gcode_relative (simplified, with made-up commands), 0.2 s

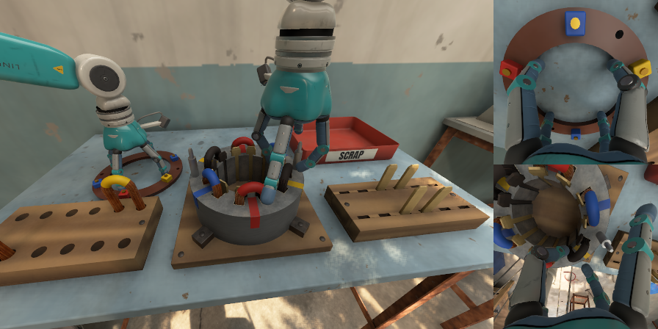R 392 -60 972, 0 0 -100, -40 -92 0, 30, tips 0 -22 123, 94 0 110, 0 22 123, -94 0 110. L 522 266 854, 0 0 -100, -14 -99 0, 115, tips 0 64 124, 64 0 125, 0 -64 126, -63 0 127. Base. Head 0 36. Camera 164 0 1128, 81 0 -58, 0 -100 0

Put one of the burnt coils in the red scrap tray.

T1 G91 G1 X0.0 Y-1.2 Z-9.5 A0.0 B0.0 C0.0 S22.2
T1 M100 (thumb) 0.0 1.7 0.0
T1 M100 (middle) 0.0 -1.6 0.7
T2 G91 G1 X0.0 Y0.0 Z0.0 A0.0 B0.0 C0.0 S126.1
